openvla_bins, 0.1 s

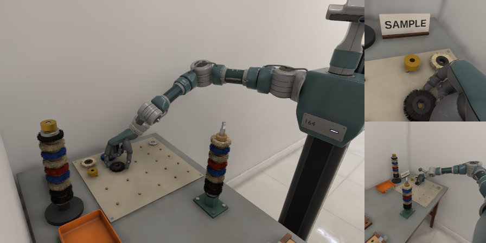R -237 157 846, -6 100 1, -100 -6 -3, 34, tips 15 13 125, 15 80 126, 6 43 66, -10 40 59, -21 40 53. Base. Camera 535, 8 -90 -43

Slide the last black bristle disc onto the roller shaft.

128 127 128 128 128 128 50 128 128 128 128 128 128 128 129 126 128 128 128 128 129 127 128 128 128
